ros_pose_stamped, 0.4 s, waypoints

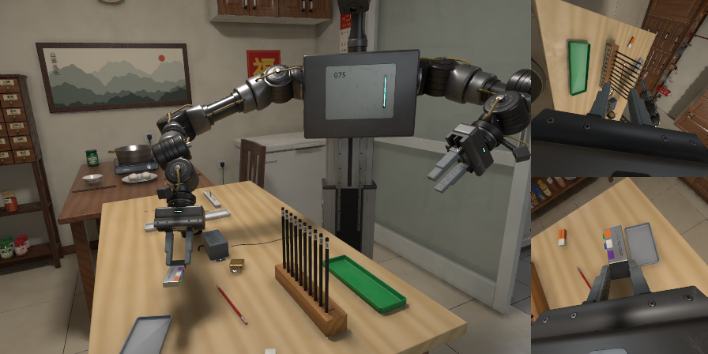R 612 -458 936, 63 10 -77, 16 -99 0, 31. L 533 112 1094, 28 -71 -65, 36 -54 76, 30. Base. Camera 1270 -166 1309, -96 -12 -26, -12 99 -4
right_pose: {position: {x: 0.6116, y: -0.4579, z: 0.9358}, orientation: {x: -0.936, y: -0.078, z: -0.341, w: 0.027}}
right_gripper: {position: 0.0306}
left_pose: {position: {x: 0.5330, y: 0.1122, z: 1.0940}, orientation: {x: 0.877, y: 0.230, z: 0.051, w: 0.418}}
left_gripper: {position: 0.0301}
base: {forward: 0.0000, left: 0.0000, turn_left: 0.000}

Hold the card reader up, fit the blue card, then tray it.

right_pose: {position: {x: 0.6120, y: -0.4577, z: 0.9356}, orientation: {x: -0.936, y: -0.078, z: -0.341, w: 0.027}}
right_gripper: {position: 0.0000}
left_pose: {position: {x: 0.5335, y: 0.1129, z: 1.0939}, orientation: {x: 0.877, y: 0.231, z: 0.051, w: 0.418}}
